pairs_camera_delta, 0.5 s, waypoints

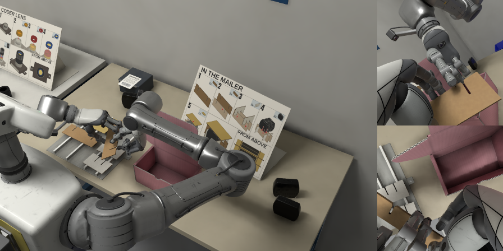R -245 64 1469, -86 34 39, 52 61 60, 10, tips 15 32 134, 16 69 136, 7 47 80, -11 43 71. L -271 43 1505, 52 64 57, -86 35 38, 56, tips 12 -12 134, 26 -85 136, 7 -85 135, -11 -44 63. Base. Camera 1257, -1 -73 -68

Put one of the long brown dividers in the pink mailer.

R: position x=+0 y=+0 z=+0 grip=-10 thumb thumb_x=+1 thumb_y=+7 thumb_z=+0 index index_x=+1 index_y=-9 index_z=+0 middle middle_x=+0 middle_y=+0 middle_z=+0 ring ring_x=+0 ring_y=+0 ring_z=+0 | L: position x=+0 y=+0 z=+0 grip=-15 thumb thumb_x=+0 thumb_y=-7 thumb_z=-1 index index_x=+0 index_y=+3 index_z=+0 middle middle_x=+0 middle_y=+4 middle_z=-1 ring ring_x=+0 ring_y=+0 ring_z=+0
